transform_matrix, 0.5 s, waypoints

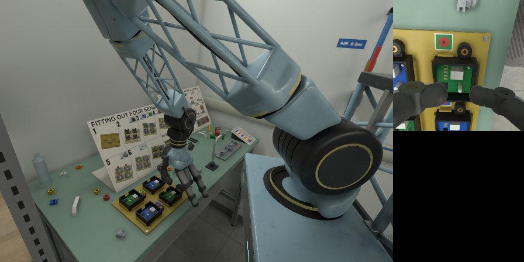R 396 -201 66, 2 8 -100, -89 45 1, 23, tips 0 -24 158, 30 124 157, 0 22 160, -30 124 158. Base. Camera 250 362 584, 12 -89 -43, -98 -17 8
matrix: -0.447 -0.894 0.025 0.396 -0.891 0.448 0.081 -0.201 -0.083 0.014 -0.996 0.066; gripper: 0.023; thumb: 0.000 -0.024 0.158; index: 0.030 0.124 0.157; middle: 0.000 0.022 0.160; ring: -0.030 0.124 0.158
base: 0.000 0.000 0.000

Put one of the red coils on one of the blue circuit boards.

matrix: -0.448 -0.894 0.022 0.397 -0.890 0.448 0.082 -0.201 -0.083 0.017 -0.996 0.078; thumb: 0.000 -0.025 0.158; ring: -0.030 0.125 0.156
